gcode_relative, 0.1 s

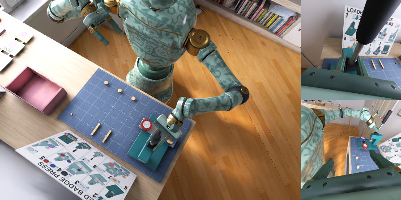R 336 -97 1140, 11 87 -48, 93 8 36, 110. L 643 290 1046, 84 -22 -49, -25 -97 1, 29. Base. Camera 760 279 1815, -34 -11 -93, -50 87 8

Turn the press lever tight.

T2 G91 G1 X-2.7 Y-7.1 Z0.3 A0.0 B0.0 C0.0 S27.9
